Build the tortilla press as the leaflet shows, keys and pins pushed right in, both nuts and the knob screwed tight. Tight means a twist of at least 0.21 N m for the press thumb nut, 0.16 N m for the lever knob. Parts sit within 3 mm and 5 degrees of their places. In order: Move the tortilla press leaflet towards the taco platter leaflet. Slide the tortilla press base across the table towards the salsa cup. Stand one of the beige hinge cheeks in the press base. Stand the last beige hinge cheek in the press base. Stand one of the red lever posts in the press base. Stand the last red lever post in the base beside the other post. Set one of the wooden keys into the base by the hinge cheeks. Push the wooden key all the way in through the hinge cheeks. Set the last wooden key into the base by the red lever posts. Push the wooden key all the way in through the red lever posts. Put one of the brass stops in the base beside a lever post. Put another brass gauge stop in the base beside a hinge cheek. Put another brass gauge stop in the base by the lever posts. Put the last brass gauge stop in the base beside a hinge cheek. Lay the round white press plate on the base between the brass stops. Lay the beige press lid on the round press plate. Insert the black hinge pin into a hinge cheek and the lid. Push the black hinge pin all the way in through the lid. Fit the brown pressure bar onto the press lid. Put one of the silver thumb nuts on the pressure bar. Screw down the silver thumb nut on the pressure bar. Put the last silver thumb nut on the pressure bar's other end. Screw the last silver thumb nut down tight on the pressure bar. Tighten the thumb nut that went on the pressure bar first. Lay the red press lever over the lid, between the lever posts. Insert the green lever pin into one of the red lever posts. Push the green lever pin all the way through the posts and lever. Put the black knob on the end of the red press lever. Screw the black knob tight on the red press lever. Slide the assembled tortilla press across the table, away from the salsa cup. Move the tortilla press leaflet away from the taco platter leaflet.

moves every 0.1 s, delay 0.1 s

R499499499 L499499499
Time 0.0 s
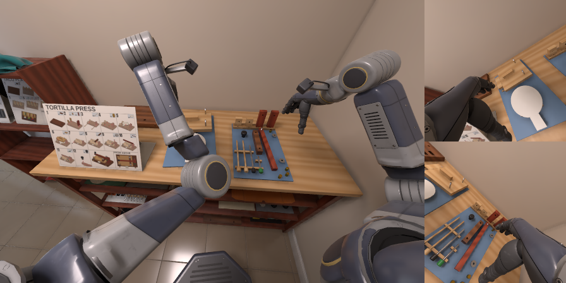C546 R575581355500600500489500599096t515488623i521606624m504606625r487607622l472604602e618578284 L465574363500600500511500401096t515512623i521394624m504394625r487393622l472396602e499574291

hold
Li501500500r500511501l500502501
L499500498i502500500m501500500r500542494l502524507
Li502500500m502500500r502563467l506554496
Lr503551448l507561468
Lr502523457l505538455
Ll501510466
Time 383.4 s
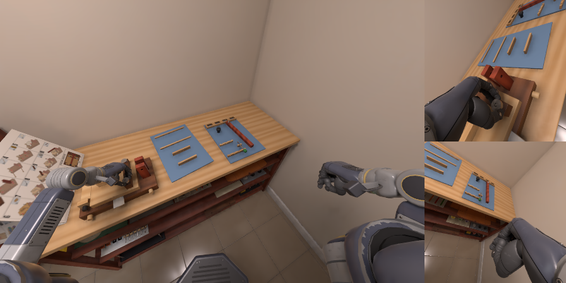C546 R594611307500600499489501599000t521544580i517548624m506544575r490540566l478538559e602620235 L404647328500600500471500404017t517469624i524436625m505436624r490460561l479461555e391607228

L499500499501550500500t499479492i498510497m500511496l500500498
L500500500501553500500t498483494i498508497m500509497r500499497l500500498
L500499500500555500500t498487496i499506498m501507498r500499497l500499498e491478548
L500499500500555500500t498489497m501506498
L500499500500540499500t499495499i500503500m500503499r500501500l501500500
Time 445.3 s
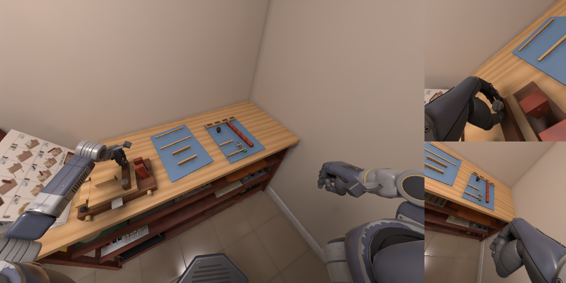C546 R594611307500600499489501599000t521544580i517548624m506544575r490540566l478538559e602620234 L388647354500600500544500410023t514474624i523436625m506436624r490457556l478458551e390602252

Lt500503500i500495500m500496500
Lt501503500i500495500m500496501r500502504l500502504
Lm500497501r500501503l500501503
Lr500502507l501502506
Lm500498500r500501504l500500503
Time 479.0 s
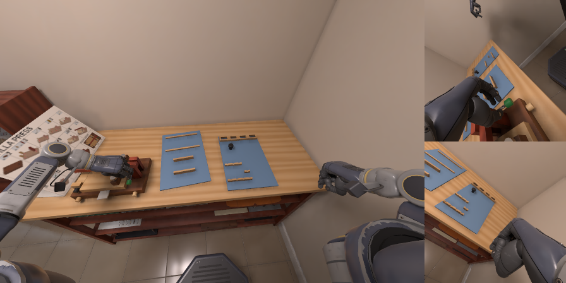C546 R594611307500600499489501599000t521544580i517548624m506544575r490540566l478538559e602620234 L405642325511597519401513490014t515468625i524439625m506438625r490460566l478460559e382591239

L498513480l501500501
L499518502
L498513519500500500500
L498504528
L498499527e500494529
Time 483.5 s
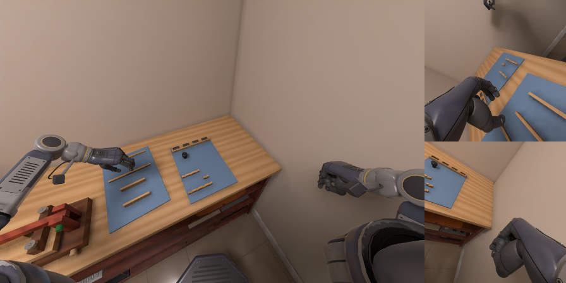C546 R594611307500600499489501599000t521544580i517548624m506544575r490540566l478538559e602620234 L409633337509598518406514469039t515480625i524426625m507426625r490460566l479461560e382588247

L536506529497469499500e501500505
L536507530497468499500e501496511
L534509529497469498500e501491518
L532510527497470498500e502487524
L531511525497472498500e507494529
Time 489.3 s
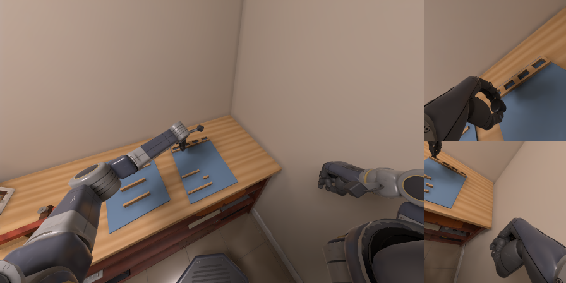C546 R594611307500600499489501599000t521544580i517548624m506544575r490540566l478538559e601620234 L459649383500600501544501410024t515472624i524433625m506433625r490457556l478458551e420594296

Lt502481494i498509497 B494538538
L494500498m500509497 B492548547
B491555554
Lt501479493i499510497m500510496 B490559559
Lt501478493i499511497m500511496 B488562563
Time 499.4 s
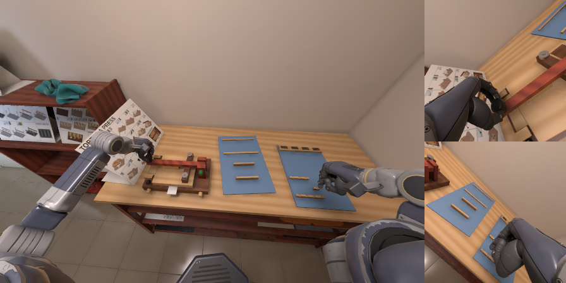C546 R594611307500600499489501599000t521544580i517548624m506544575r490540566l478538559e602620235 L425636354499600499480499402024t516472624i524433625m506433625r490460558l479460553e392602258

L500500500500548499500t501479493i499509498m500511496
L500500499500549499500t501478493i499510498r499499499e505483530
L500500499500550499500i498509498r500498499
L500500499500553500500t500480494
L501499499501545500500t500488497i499505499m500506498r500499500
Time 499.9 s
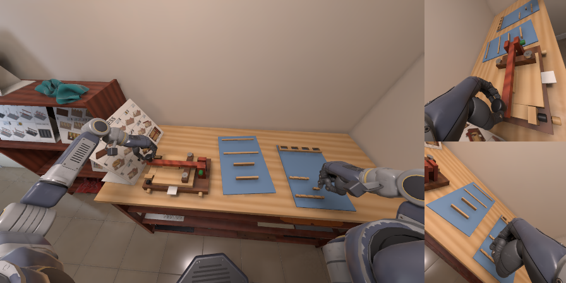C546 R594611307500600499489501599000t521544580i517548624m506544575r490540566l478538559e602620234 L424636354500600499407499464023t516472624i524433625m506433625r490458556l478458551e395591276

L501499500501524500500t500499500i501501500m500501500r500501500
L500500499500508500500t500501500i501499500m500499500
L499500498500500500500t500502500i500497500m500497500r500501500
L499500498500488500500t499503500i500496500m500496500e492502490
L499501498500467501500t500503500i500496500m500496500
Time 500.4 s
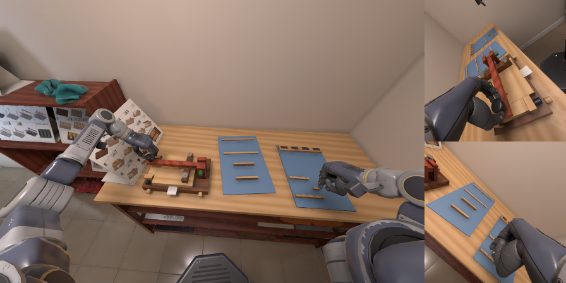C546 R594611307500600499489501599000t521544580i517548624m506544575r490540566l478538559e602620234 L424636354500600500400500493029t516475624i524431625m506431625r490458556l478459551e397589279

L500500498500452501500i500499500
L500499498501448500500t500503500i500499500r500501504l500501503
L501499498501449500500t499502500
L502499499500451500500e506528476
L502499500500451500500r500500502l500500502e515532485
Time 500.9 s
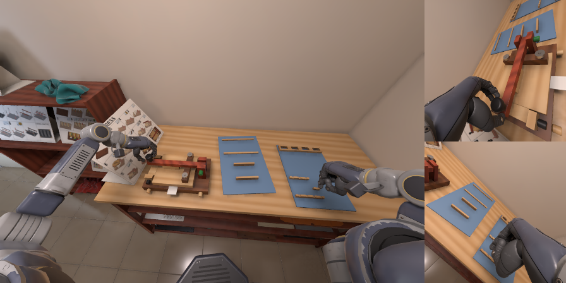C546 R594611307500600499489501599000t521544580i517548624m506544575r490540566l478538559e602620235 L424636354499600499442499419035t516479624i524428625m506428625r490459560l478460554e392602260

L501499500501450500500r500500502
L500499500501449500500i499499500l500500502
L500500499500448500500r500500502
L500500499500448501500t500497500i500502500m500502500r500500505l501501504
L500499499500464501500t500495500i500504500m500505500e514501521
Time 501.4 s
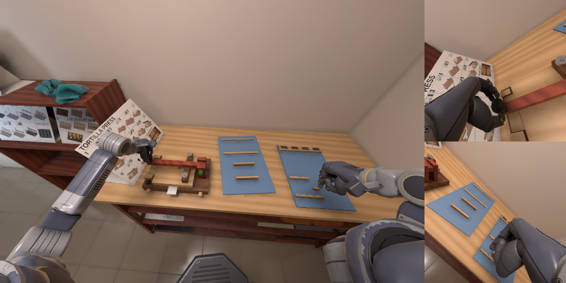C546 R594611307500600499489501599000t521544580i517548624m506544575r490540566l478538559e602619235 L425636354500600500532500405036t515479624i523427625m506428625r490459563l478460556e402611264

Li500504500l501501503
Lt499496500i500504500m500505500
Lt500497499i500501500m500501499
L499501498499517500500t501482495i499507498m500508497r500500498l500500498
L500501499499540500500t503469488i498514496m500514494r500500497
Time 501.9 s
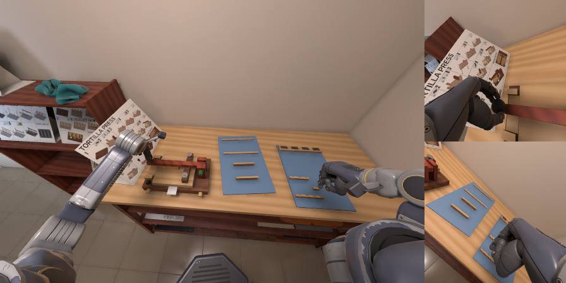C546 R594611307500600499489501599000t521544580i517548624m506544575r490540566l478538559e602620234 L425636354500600500552500415027t515474625i524432625m506432625r490459566l479461560e403611266

L499500499500551500500t503466486i498517495m500516494l501500497e480490480
L499500498500551499500m499517493r500500497l501499497
L499500499500550499500t502469487r500500497
L499500499500551499500t501472489i498515495m499516494r500500497l500500498
L499500499500551499500t500478493i498512497m501512496r500500497l500500498
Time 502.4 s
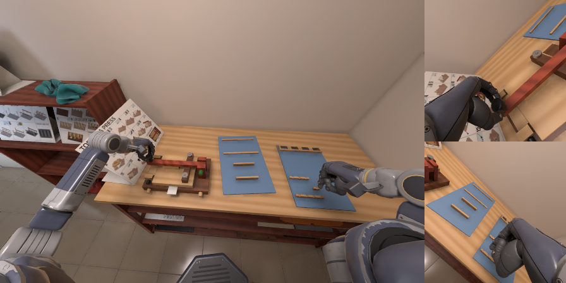C546 R594611307500600499489501599000t521544580i517548624m506544575r490540566l478538559e602620235 L425636354499600499470499405023t516471624i524433625m505433625r490459562l479460556e395606259

L500500500500552499500t500482494i499510497m501510496l500500498
L500500500500553499500t499486496i499507499m501508498r500499497l500499498
L500500499500554499500t499488497i499506499m500506498l500499498
L501499499500547499500t499492498i499504499m500504499r500500499l500500499e516472542
L501499499500527500500t500498500i500501500m500501500r500501501l500501501
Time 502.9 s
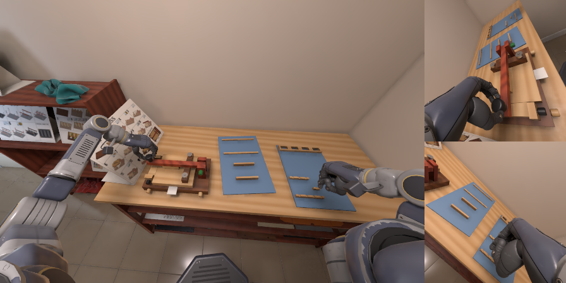C546 R594611307500600499489501599000t521544580i517548624m506544575r490540566l478538559e602620234 L424636354500600500402500481024t516472624i524432625m506433625r490459558l479459552e398591279

L500500498500509500500t500501500i500499500m500499500
L500500498500501500500t500502500i500497500m500497500
L500500498500490500500t500502500i500496500m500496500r500500501
L500500499500469500500t500506500i500495500m500495500r500500502l500500501
L499500499500452500500t499505500i500498500m500497500r500500503l501500503e483524459
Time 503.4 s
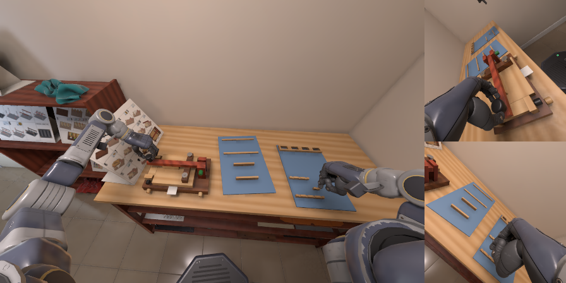C546 R594611307500600499489501599000t521544580i517548624m506544575r490540566l478538559e602620234 L424636354499600500401499484031t516475624i524429625m506429625r490460559l478460554e396594276

L499499498500447500500r500500504l501500504
L501499497500448500500t499501500l500501504
L502499499501449500500r500500503l500501502e506527474
L502499500501450500500l500500502
L501499500500450500500r500500502
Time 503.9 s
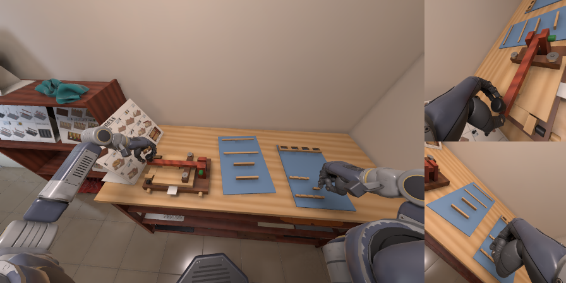C546 R594611307500600499489501599000t521544580i517548624m506544575r490540566l478538559e602619235 L425636354500600500458499409037t515480624i524427625m506427625r491460564l479461558e396607259

L500500499500450500500
L500500499500448501500
L500500499500448501500t500497500i500502500m500502500
L501500499500465501500t500495500i500505500m500505500
Lt500495500
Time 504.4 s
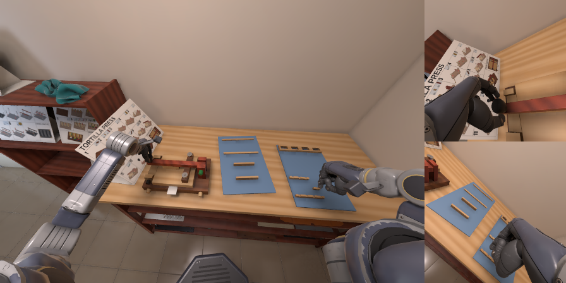C546 R594611307500600499489501599000t521544580i517548624m506544575r490540566l478538559e602619235 L425636354500600501547501412035t515478624i524429625m506428625r491460566l479461559e404613265

L499500498499497500500t500495500i500505500m500505500
L499500498499498500500t500496499i500502499m500502499
Lt501482495i499508498m500508497r499499498l500500498
Lt503469488i498514495m500514494r500500497
Lt503467487i498516495m499516494r500500497l501500497
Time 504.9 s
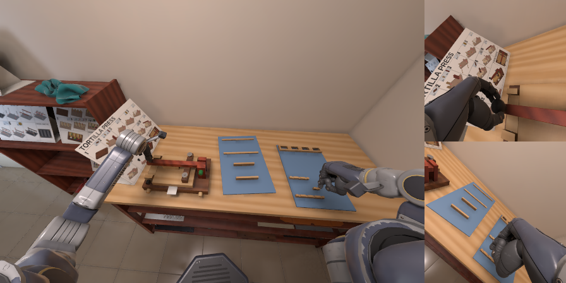C546 R594611307500600499489501599000t521544580i517548624m506544575r490540566l478538559e602620234 L425636354500600500553500415024t515473624i524433625m506433625r490460565l479461558e405612266

Li497517495m499516494r500500497
L499500499500502500500t503470488i497516495r500500497l501499498
L499500499500519500500t503473490i498514496m500514495r500500497l500500498e490497489
L499500499500540500500t503477492i499512497m500511496r500500497l500500498
L499500498500550499500t502482495i499509498m501509497l500500498
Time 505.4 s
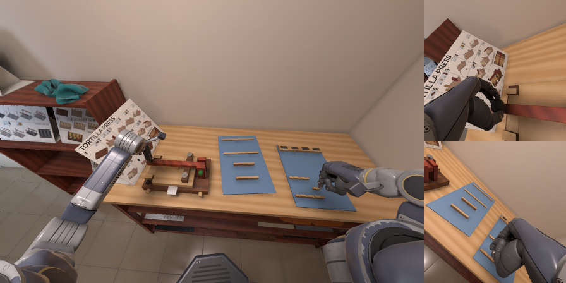C546 R594611307500600499489501599000t521544580i517548624m506544575r490540566l478538559e602620234 L425636354499600499535499406023t515472624i524434625m505433625r490460560l479460555e400611261

L499500498500551499500t501486496i499508498m501507497r500499497l500499498
L500500499500551499500t500489497i499506498m501506498l500499498e484483498
L500500500500550499500t499490498i499505499m500504499l500499498
L500500499500551499500t499489497m500505498r499499499
L500500499500553499500t500483495i499508498m500507497l500499499
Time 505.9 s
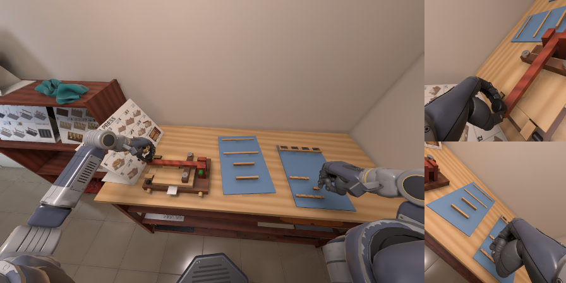C546 R594611307500600499489501599000t521544580i517548624m506544575r490540566l478538559e602620235 L424636354499600499444499417025t516473624i524433625m506433625r490459557l478459552e394603263

L500500499500555499500i499509498m500508497r499499499
L500500500500555499500t500482494i499510497r500498499
L500499500501545499500t500490498i499505499m500505499r500499500e515472541
L501499499501525500500t500499500i499500500m500501500r500501500
Lt500502500i500498500m500499500
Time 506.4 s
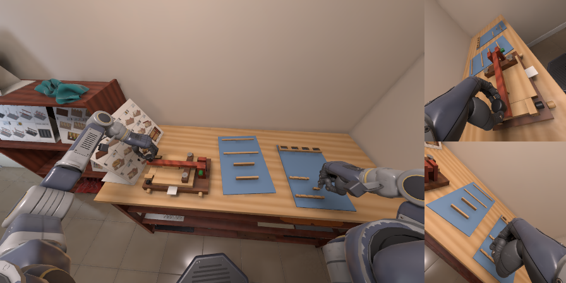C546 R594611307500600499489501599000t521544580i517548624m506544575r490540566l478538559e602620234 L424636354500600499401500489024t516473624i524434625m506433625r490457556l478458551e399592280

L500500498500500500500t500502500i500497500m500497500r500501500
L499500498500488500500t500503500i500496500m500496500
L499500499500466501500t500503500i500496500m500496500
L499500499500451501500t500503500m500498500r500500501l500501501
L500499498501447500500m500499500r500501504l501502503e488524458
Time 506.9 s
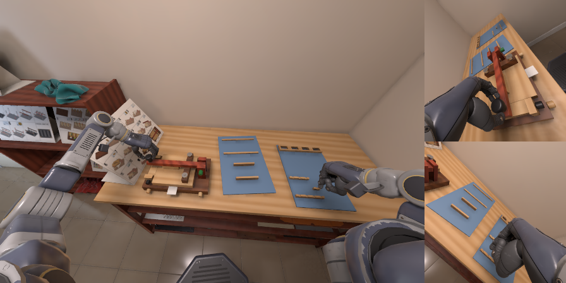C546 R594611307500600499489501599000t521544580i517548624m506544575r490540566l478538559e602620234 L424636354499600499407499463034t516477624i524428625m506429625r490459556l478458551e395598270

L501499498501448500500t499501500m500499500r500501503l501503503e497524465
L502499498501449500500t499501500r500501506l501501505e508528475
L501499499500450500500
L501499500500450500500r500500504l500501503
L501500500500450500500r500500502l500500502
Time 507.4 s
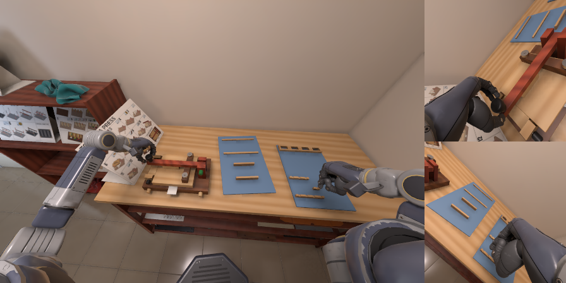C546 R594611307500600499489501599000t521544580i517548624m506544575r490540566l478538559e602620235 L425636354499600499468499405036t515479624i524428625m506427625r490460563l479461556e397608259

L501500499500448500500r500500502l500500502
L500500499500449501500t500497500i500503500m500503500r500500502
L500500499500467501500t500495500i500505500m500505500
hold
Lt500496500i500504500m500504500
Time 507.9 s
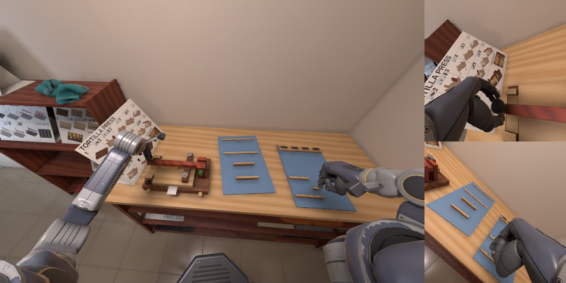C546 R594611307500600499489501599000t521544580i517548624m506544575r490540566l478538559e602620234 L425636354500600500552500415029t515476624i524431625m506431625r490460566l479461559e405614265

L499500498499501500500t500495499m500502499
L499500498499519500500t501481495i498509498m500509497r500499498l500500499e490496490
L499501499500542500500t503468488i498515495m499515494r500500497l501500497
L499500499500552500500t503468487i498516494m499515494r500500497
L499500498500553500500t502471489i498516495r500500497l501499497
